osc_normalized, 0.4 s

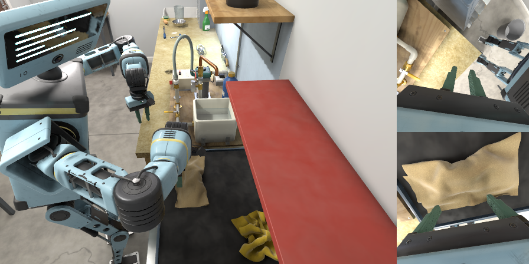R 385 -276 38, -1 0 -100, -36 -93 0, 108. L 327 25 100, -1 -1 -100, -99 -12 1, 28. Base. Camera 223 -810 746, 30 68 -67, 91 -41 0

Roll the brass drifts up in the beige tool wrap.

[-0.009, 0.005, -0.110, -0.002, -0.001, 0.035, -0.97, 0.000, 0.000, 0.000, 0.000, 0.000, 0.000, 0.49, 0.000, 0.000, 0.000]
